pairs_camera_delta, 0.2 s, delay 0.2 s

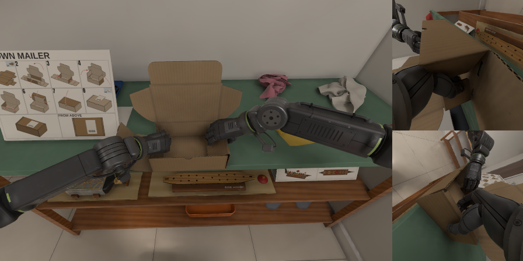R 74 38 578, -12 40 91, -99 0 -13, 40, tips 13 13 105, 17 67 106, 3 63 106, -11 62 103, -23 64 92. L -117 42 605, -9 -13 99, -99 4 -9, 0, tips 12 -32 104, 17 -43 106, 3 -41 104, -10 -40 101, -23 -39 91. Base. Head -2 45. Camera 489, 0 -70 -71

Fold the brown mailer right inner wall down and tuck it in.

R: position x=+6 y=+5 z=+14 rotation rx=+8.5 ry=+3.4 rz=-0.9 grip=-13 thumb thumb_x=+1 thumb_y=+10 thumb_z=-1 index index_x=+1 index_y=-4 index_z=-1 middle middle_x=+0 middle_y=-2 middle_z=-1 ring ring_x=+0 ring_y=-4 ring_z=+0 little little_x=+0 little_y=-3 little_z=+0 | L: position x=-1 y=+3 z=+5 rotation rx=+1.6 ry=+0.2 rz=+0.0 thumb thumb_x=+6 thumb_y=-35 thumb_z=-21 index index_x=-1 index_y=+21 index_z=-12 middle middle_x=+2 middle_y=+9 middle_z=-5 ring ring_x=+0 ring_y=+2 ring_z=-1 little little_x=+0 little_y=+0 little_z=+0 | base forward=+0 left=+0 turn_left=+0.0 | head pan=+0.1 tilt=+0.0
